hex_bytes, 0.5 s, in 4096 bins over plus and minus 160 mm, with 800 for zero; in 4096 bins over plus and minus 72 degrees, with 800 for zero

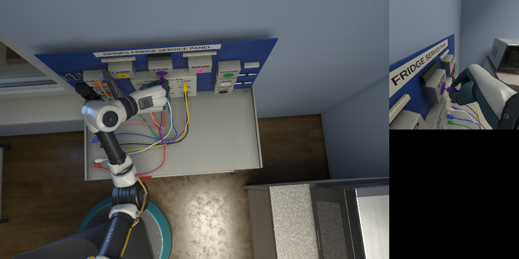R -103 927 314, 19 74 64, 98 -22 -3, 1, tips 13 35 124, 16 57 126, 7 45 63, -10 43 56, -22 41 51. Base. Camera 1270, 0 98 18, 100 0 0

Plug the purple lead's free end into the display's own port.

81380280C7FC7FF805FFF81F88F7BD81F7807B58018077F18008008007FC80D802800800800
